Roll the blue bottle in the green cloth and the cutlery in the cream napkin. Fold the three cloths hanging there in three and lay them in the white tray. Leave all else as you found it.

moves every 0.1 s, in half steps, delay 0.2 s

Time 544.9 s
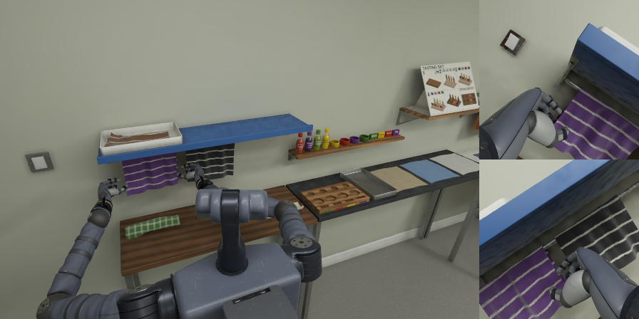C527 R432659543407514535530470591017t514525624i515569625m506544574r490540566l479539559e547679491 L373661519544513589584530454017t515475624i515431625m506456574r490460566l479461559e369690389

R477500540 L488498548e510482544
R482500531 L492498538e511488535
R489500519 L496500524e507492523
R497500508 L498500510e503496510
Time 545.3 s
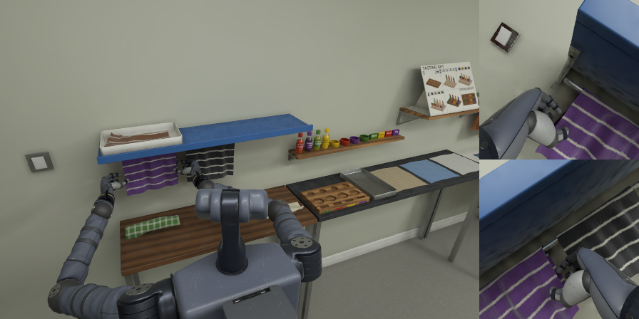C527 R427659552407513536530470590017t514525624i515569625m506544574r490540566l479539559e539678491 L371661530543514589584530455017t515475624i515431625m506456574r490460566l479461559e372687399

Le501498506
hold
R500500500 L500500500
R498500501
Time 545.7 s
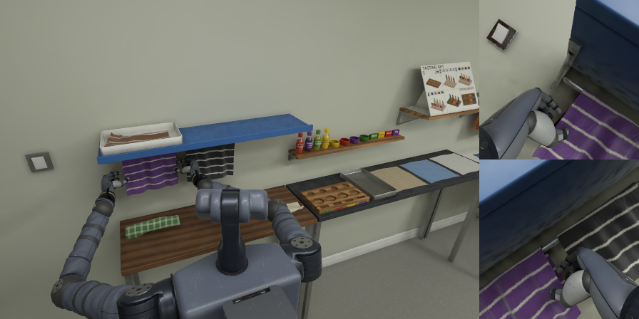C527 R426659554408513536531470590017t514525624i515569625m506544574r490540566l479539559e537677490 L370661532543514589584530455017t515475624i515431625m506456574r490460566l479461559e373686402

R496498500 L504500503
R492498502498500501500 L506500504
R487498502 L510500506501500497500
R484498499 L513500509
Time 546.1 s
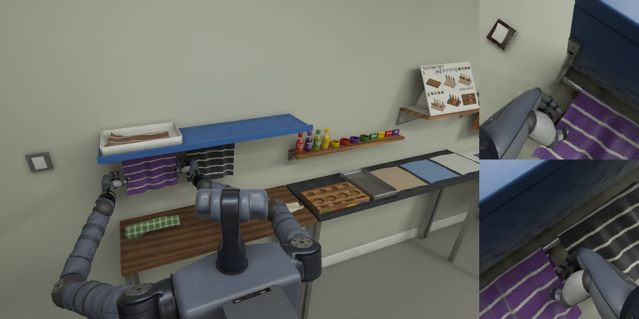C527 R426659554408513536531470590017t514525624i515569625m506544574r490540566l479539559e537677490 L371661533543514589584530455017t515475624i515431625m506456574r490460566l479461559e373686403

R483500497 L516500510
R485500496 L518500509
R484500495 L519500506
R484498495e484492499 L517500507
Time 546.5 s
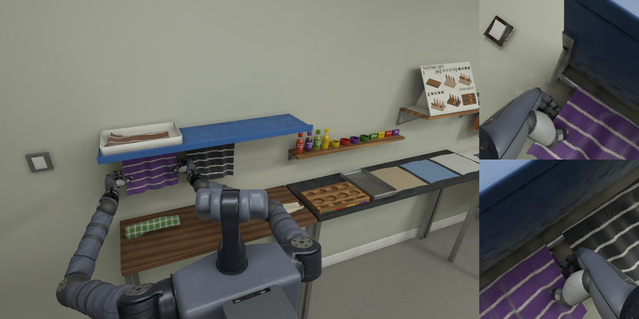C527 R422659554407513536531471591017t514525624i515569625m506544574r490540566l479539559e533677490 L374661535543513589584529455017t515475624i515431625m506456574r490460566l479461559e375688405

R488498495 L512500507
R494500496499500498500 L508498503
R496502497 L504498500
hold
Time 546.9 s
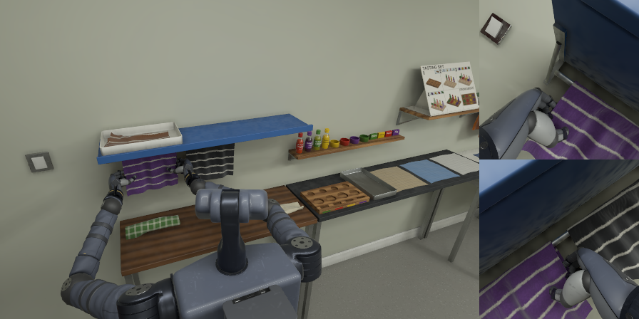C527 R419659553408513536531471591017t514525624i515569625m506544574r490540566l479539559e530676490 L377661536543513589584529455017t515475624i515431625m506456574r490460566l479461559e376689407

L500500500
hold
hold
hold
hold
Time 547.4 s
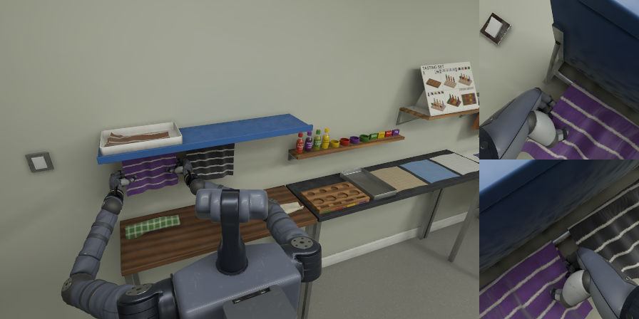C527 R419659553408514536530471591017t514525624i515569625m506544574r490540566l479539559e530676489 L377661536543513589584529455017t515475624i515431625m506456574r490460566l479461559e377690407

hold
R503498501501500502500t501502501i500498500 L500498500t501498500i500502500
R504498503t501503500i500496499 L497496499499502503500t501496500i500503500
R504498504i500497500 Lt500497500
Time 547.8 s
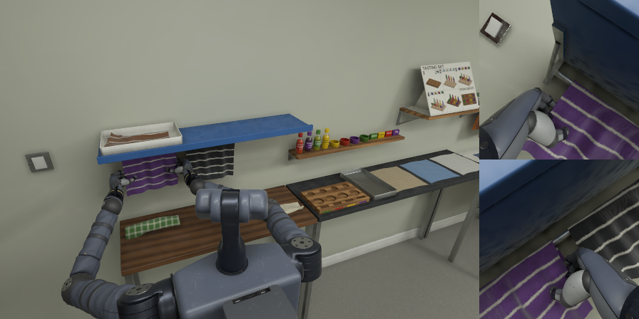C527 R419659553408514536530471591017t514525624i515569625m506544574r490540566l479539559e530676489 L377661536543513589584529455017t515475624i515431625m506456574r490460566l479461559e377690407

Rt500503499i500498499 L496498500
R502496504t500506499i500494499m500500498r500501498l500500499 L496500502t500495499i500506499m500500498r500499498l500500499
R502498504t500503500i500496500m500500501r500501500l500499500 L496498502t500497500i500504500m500500501r500499500l500501500
R502498504t500502501i500498501m500500501r500500501 L496498502t500497500i500504500m500500501
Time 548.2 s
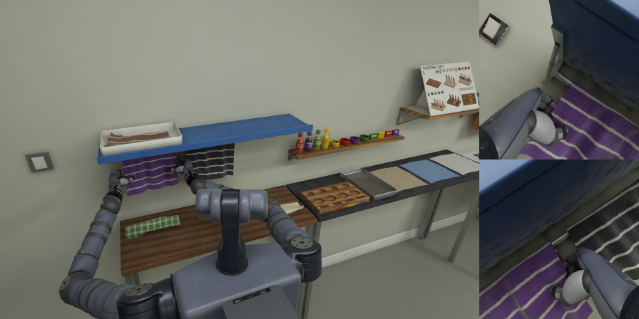C527 R419658554407513536531471591011t515528624i515565625m506544574r490540566l479539559e530676490 L377661536544514589584530454012t515472624i515434625m506456574r490460566l479461559e376688407

R504498504t500501501i500498501 L496496500t500498501i500503501r500500501l500500501
Rt500503500i500496500 L496496500t500497500i500504500
R504498503t500505500i501495500 Lt500497500i501505500
R502498504t500505500i501495500 L498500501t500496500i501506500
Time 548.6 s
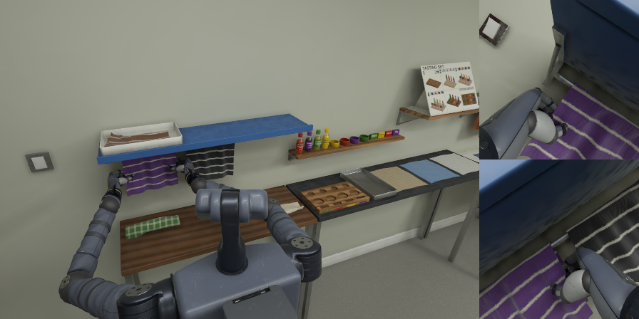C527 R420658555407513536531471591006t515531624i515562626m506544574r490540566l478538559e530676490 L376660537544514589584530454006t515468624i516439626m507456574r490459566l478461560e375687407

R503498505t500504500i501495500 L496500502
Rt500504500i500495500 Lt500496500i500505500
Rt499504500i500495500 Lt500496500i501506499
Rt500504500i501495499 Lt500496500
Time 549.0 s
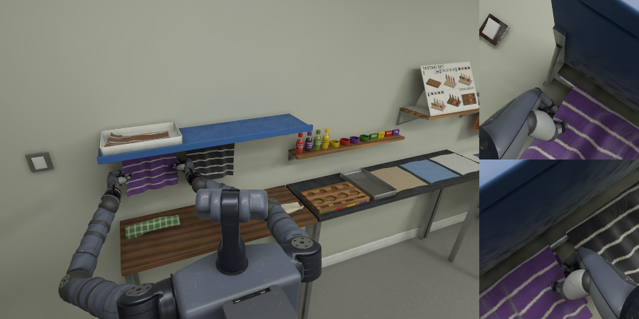C527 R420658555407513536531471591000t515537624i516556626m506544574r490540566l478538559e531675490 L375660537544514589584530454000t515464624i516445626m506456574r490460566l478461560e375686407

Rt500505500i501494499 Lt500495500i501505499
Rt500506500i501494498 Lt499494500
Rt500507499 Lt499493500i500505499
Rt500505499i500496499 Lt500493499i500503499
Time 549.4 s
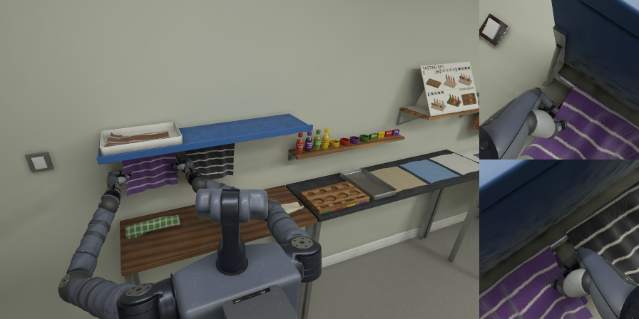C527 R420657555407513536531471591000t515539625i517553626m506544574r490540566l478538559e531675490 L375660537544514589584530454000t515462625i517447626m506456574r490460566l478461560e375686407

Rt501509497i501492498m500500498r500500498l501501499 Lt501492497i501507498m500500499l501500499
Rt501512495i502488496m500500497r500500497l501501497 Lt501488496i502513496m500500497r500500497l501500497
R501500497m500500497 L501498497t501488496
R504498489t501512496m500500497r500500497l501500497 L504496489t501488496m500500497r500500497
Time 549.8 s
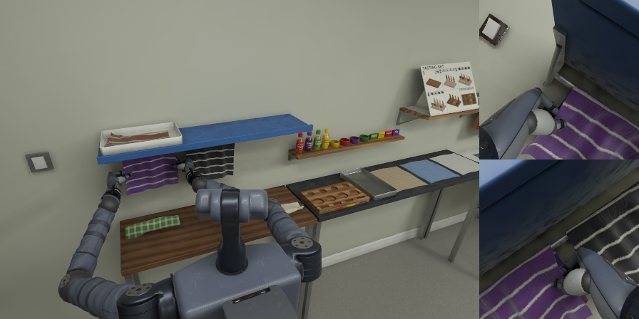C527 R420658555407513536531471591000t515540626i516553626m506544573r490540565l479539559e531675490 L375660537544514589584530454000t515460626i516447626m506456574r490460566l479461559e375686407

R508496480m500500497r500500497 L506494481m500500497r500500497l501500497
R513496471m500500497l500500498 L511492472m500500497
R515494466m500500497r500500497l500500498e520502504 L511490468m500500497r500500497
R515492466m500500497l500500498e520500504 L512488465m500500497r500499497l500500498
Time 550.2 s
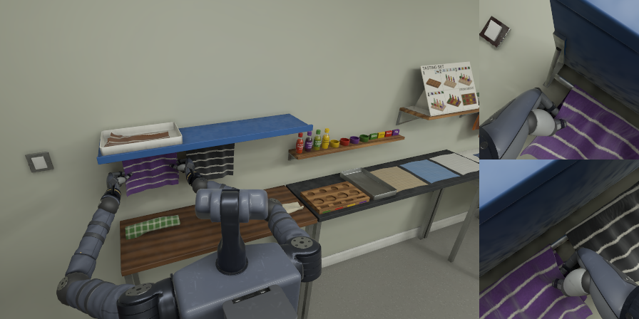C527 R422657552408513536531471591000t514540625i516552626m506544569r490540562l479539555e532676490 L376659534544514589584530454000t515460625i516448626m507456570r490460562l479461556e375687406

R514492464m500500497r500501497l500501498e520500504 L512490465m500500497l500500498
R514496464m500500497l500501498e519502502 L515490466499500498500m500500497r500499497l500499498e489502472
R513494467m500500497r500501498e519502502 L515490466m500500497e489500472
R513494467502500499500m500501498r500501498l500501499e517500503 L514488464500500500500r500499498l500499499e488496470
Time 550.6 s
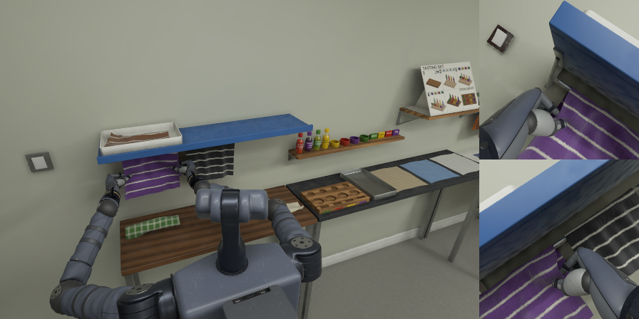C527 R425656545408513536531471591000t514540625i516552626m506544566r490540559l479540553e537677491 L378657527544514589584530454000t515460625i516448626m507456566r490459559l479461553e372689400

R515494466501498497500m500501498l500501499 L512492465499500503500m500499498l500499499
R514492464500498496500r499501499 L513492467497502504500r500499499
R515492466500498496500r499501499l500501499 L513492467496504502500r500499499l500499499
R515492466500498496500r499502499 L514492464496504502500
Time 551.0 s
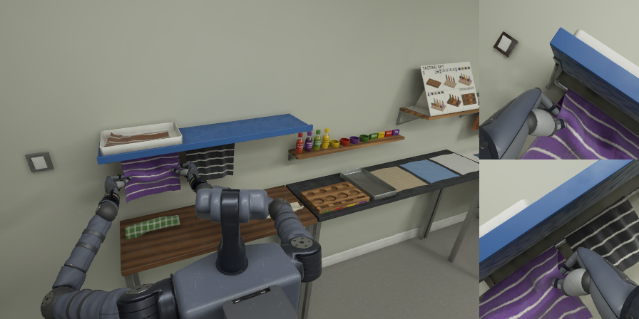C527 R428655537407514535530470591000t514540625i516552626m506545563r490541557l478541551e541677491 L381655519543515589584530454000t515460625i516448626m507456563r490458557l478459552e370688393

R512492465500498496500 L514492464497502504500
R512492465500498496500r500501500e517490503 L513490467497502504500
R515492466498498496500e517488503 L513490467496502502500
R515492466498498496500e514492502 L512490465495502503500
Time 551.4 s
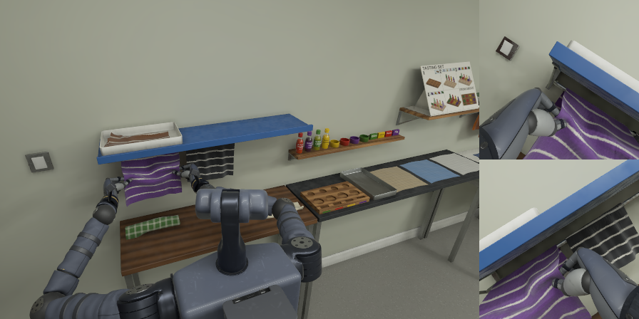C527 R430653530408518534528469591000t514540625i516552626m506545562r489543556l478542551e544676491 L384653511545517588582530452000t515460625i516448626m507455563r490457556l478458551e367686387

R513492467500496496500e514492502 L515490466497504504500
R513490467e510488502 L513488467497502504500
R513490467500498496500 L513488467496502502500
R513488467 L512486465497502504500
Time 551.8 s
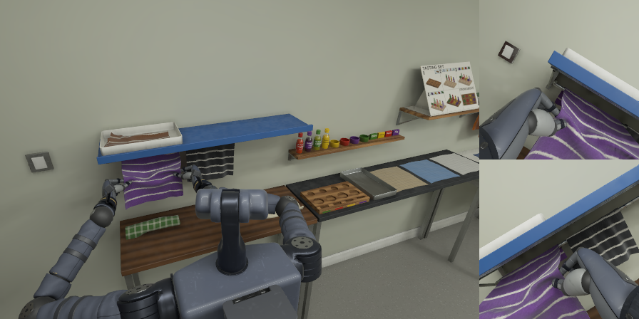C527 R433652522408521532525469592000t514541625i516552626m506545562r490543556l478542551e547674492 L387651504546521586581531450000t515460625i516448626m507455563r490457556l478458551e365683380

R513486467499498498500 L512486465
R513486467498498496500 L511486468498502501500
R513486467500498496500 L511486468496504502500
R514484469 L511484468
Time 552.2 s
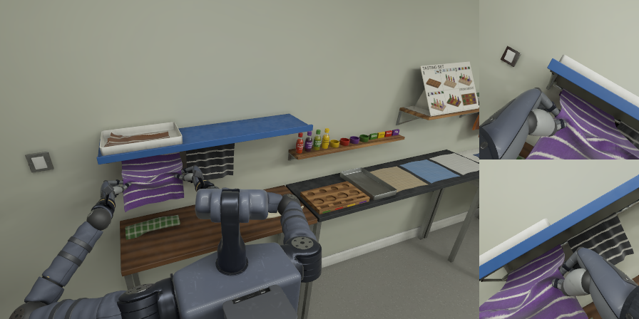C527 R436649515408523531523469592000t514541625i516552626m506545562r490543556l478542551e549672492 L389649496546523586580531449000t515460625i516448626m507455563r490457556l478458551e363680374

R510486471501498497500e505484502 L512486470497502504500
R507488479 L509490478
R505492487499500498500 L505492487
R504498494 L502496495
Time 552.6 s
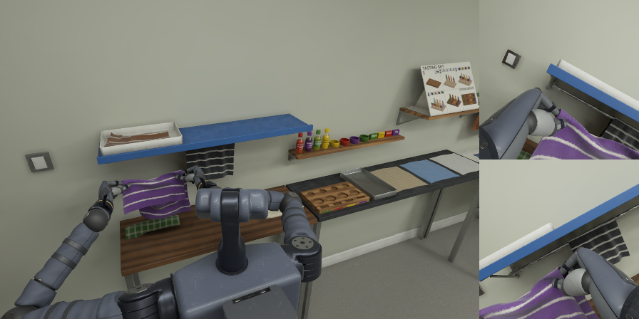C527 R438647509408525530521468592000t514541625i516552626m506545562r490543556l478542551e550670492 L391646490547526584579531447000t515460625i516448626m507455563r490457556l478458551e362675368

hold
hold
hold
hold
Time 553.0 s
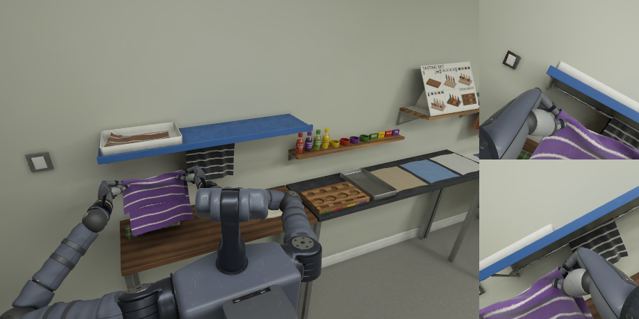C527 R439646507408526530521468592000t514541625i516552626m506545562r490543556l478542551e550668492 L392645489547526584578532446000t515460625i516448626m507455563r490457556l478458551e362674367

hold
hold
hold
hold
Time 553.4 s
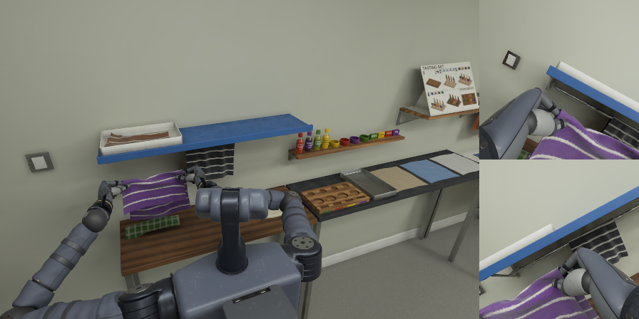C527 R439646507408526530521468592000t514541625i516552626m506545562r490543556l478542551e550669492 L392645489547526584578532446000t515460625i516448626m507455563r490457556l478458551e362674367

hold
hold
hold
hold
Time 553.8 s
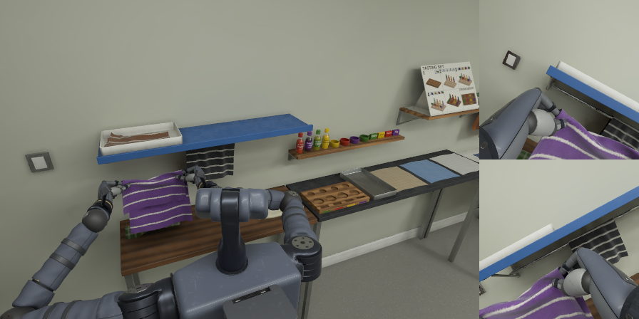C527 R439646507408526530521468592000t514541625i516552626m506545562r490543556l478542551e550669492 L392645489547526584578532446000t515460625i516448626m507455563r490457556l478458551e362674367

hold
hold
hold
hold
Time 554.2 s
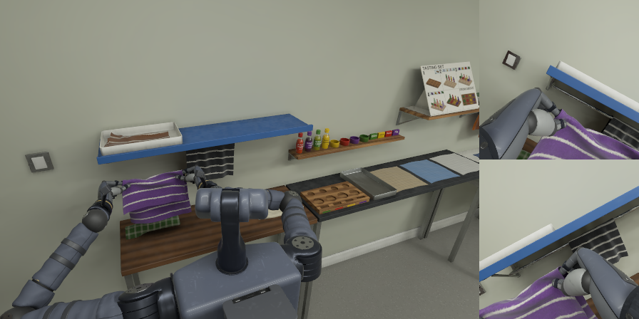C527 R439646507408526530521468592000t514541625i516552626m506545562r490543556l478542551e550669492 L392645489547526584578532446000t515460625i516448626m507455563r490457556l478458551e362674367

hold
hold
hold
hold
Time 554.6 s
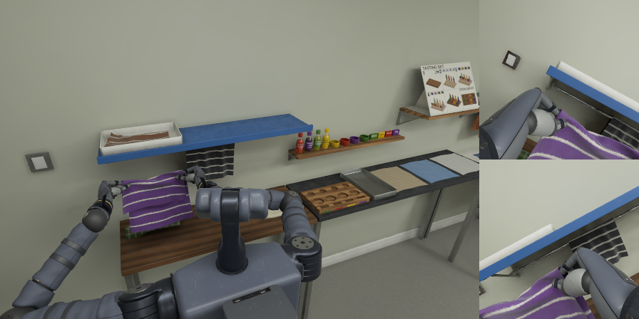C527 R439646507408526530521468592000t514541625i516552626m506545562r490543556l478542551e550669492 L392645489547526584578532446000t515460625i516448626m507455563r490457556l478458551e362674367

hold
hold
hold
hold
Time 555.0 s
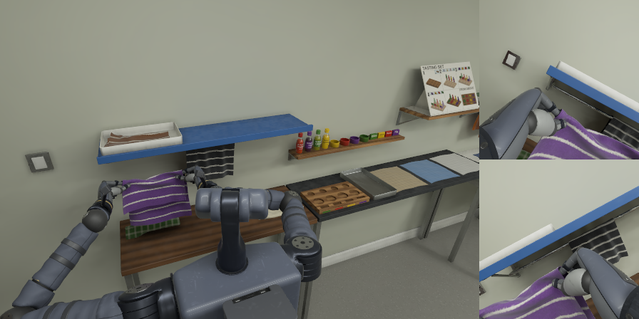C527 R439646507408526530521468592000t514541625i516552626m506545562r490543556l478542551e550669492 L392645489547526584578532446000t515460625i516448626m507455563r490457556l478458551e362674367

hold
hold
hold
hold
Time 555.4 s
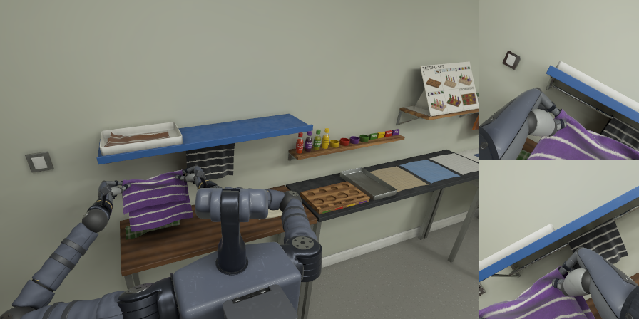C527 R439646507408526530521468592000t514541625i516552626m506545562r490543556l478542551e550669492 L392645489547526584578532446000t515460625i516448626m507455563r490457556l478458551e362674367

hold
hold
hold
hold
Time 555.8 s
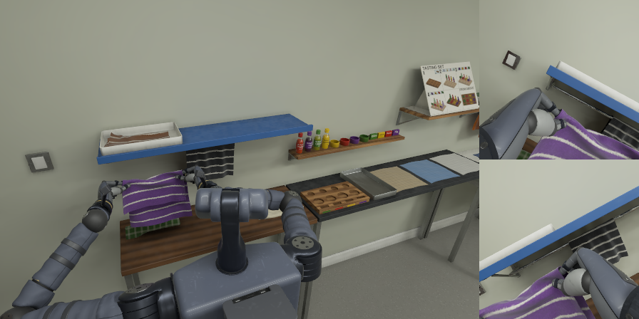C527 R439646507408526530521468592000t514541625i516552626m506545562r490543556l478542551e550669492 L392645489547526584578532446000t515460625i516448626m507455563r490457556l478458551e362674367

hold
hold
hold
hold
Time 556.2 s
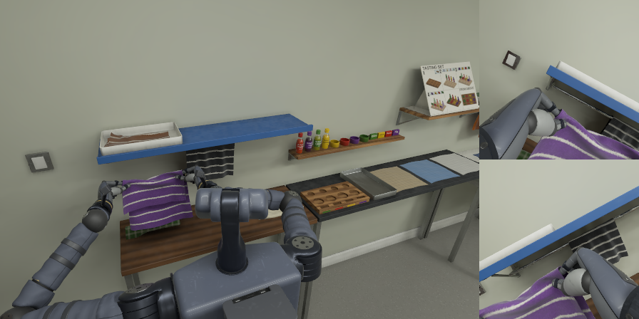C527 R439646507408526530521468592000t514541625i516552626m506545562r490543556l478542551e550669492 L392645489547526584578532446000t515460625i516448626m507455563r490457556l478458551e362674367

hold
hold
hold
hold
